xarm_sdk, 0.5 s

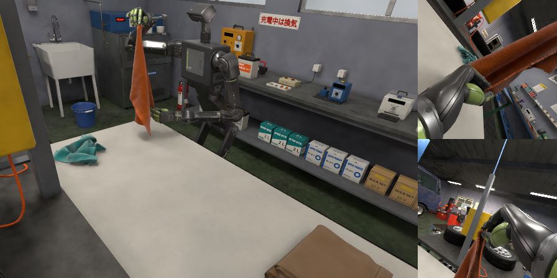R 462 -34 1413, 61 63 -49, 52 15 84, 0, tips 16 37 122, 22 47 125, 5 43 123, -12 47 122, -28 84 110. L 406 -18 944, 40 -91 13, -91 -41 -1, 0, tips 15 -37 125, 21 -50 126, 4 -50 126, -13 -47 122, -28 -49 109. Base. Camera 1199 1222 1549, -64 -61 -47, -72 69 8
right.set_servo_cartesian([461.6, -33.9, 1412.7, 120.0, -13.5, 128.4])
right.set_gripper_position(0)
right.move_thumb(16.2, 36.9, 122.3)
right.move_index(21.5, 47.3, 124.7)
right.move_middle(4.6, 42.8, 123.4)
right.move_ring(-12.4, 47.3, 122.0)
right.move_little(-27.6, 83.5, 109.8)
left.set_servo_cartesian([406.0, -17.6, 943.8, -3.8, -82.5, 117.8])
left.set_gripper_position(0)
left.move_thumb(15.4, -37.3, 124.6)
left.move_index(21.4, -49.9, 125.5)
left.move_middle(3.8, -49.8, 126.1)
left.move_ring(-12.6, -47.1, 122.0)
left.move_little(-27.9, -49.0, 109.3)
base.move(0.0, 0.0, 0.0)

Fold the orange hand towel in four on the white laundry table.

right.set_servo_cartesian([461.6, -34.1, 1412.8, 120.0, -13.5, 128.4])
right.move_thumb(21.4, 72.9, 101.6)
right.move_index(17.1, 23.5, 111.0)
right.move_middle(5.3, 34.3, 117.9)
right.move_ring(-12.4, 48.1, 122.1)
right.move_little(-27.6, 83.6, 109.8)
left.set_servo_cartesian([406.0, -17.7, 943.8, -3.6, -82.5, 117.6])
left.move_thumb(21.9, -82.3, 97.3)
left.move_index(17.7, -23.4, 110.7)
left.move_middle(5.5, -35.0, 117.3)
left.move_little(-27.9, -48.9, 109.3)
